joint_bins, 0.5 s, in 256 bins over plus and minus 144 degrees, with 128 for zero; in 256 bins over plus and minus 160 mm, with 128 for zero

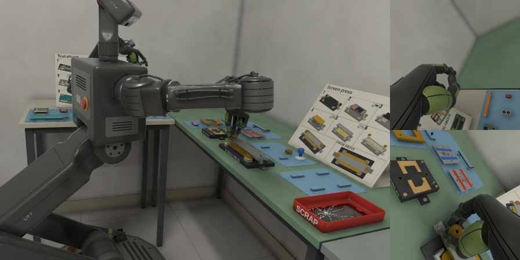R joints 103 50 -102 120 64 -63 60, 470 -139 53, 0 -1 -100, 95 32 0, 17, tips 17 32 123, 23 61 123, 6 67 125, -10 41 57, -22 41 51. L joints 1 69 56 134 62 -108 36, 327 469 230, 31 15 -94, -85 -39 -34, 0, tips 33 -78 94, 29 -110 121, 5 -40 64, -10 -37 59, -22 -38 55. Torso joints 233. Base. Camera -331 -1019 403, 55 78 -28, 83 -56 8

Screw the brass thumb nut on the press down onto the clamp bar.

128 111 128 120 133 96 180 7 130 135 125 127 124 127 128 124 126 127 130 127 128 129 128 128 128 128 128 128 128 128 0 128 128 128 128 128 128 128 128 128 128 128 128 128 128 128 128 128 128 128
